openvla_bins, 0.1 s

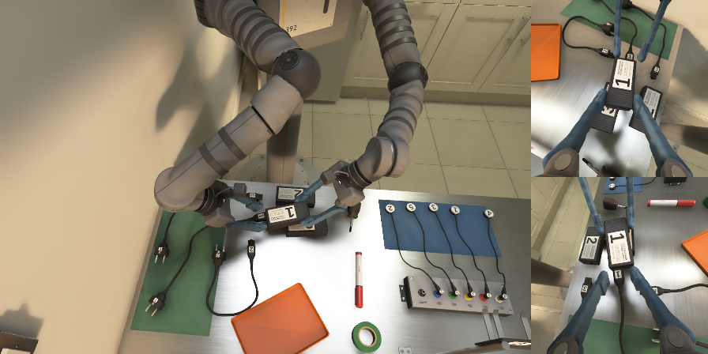R -21 102 828, 65 30 70, 17 84 -52, 41. L 101 87 829, -62 52 59, -19 -83 52, 49. Camera 814, 0 -54 -84

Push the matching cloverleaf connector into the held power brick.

127 128 128 128 128 128 92 128 128 128 128 128 128 80
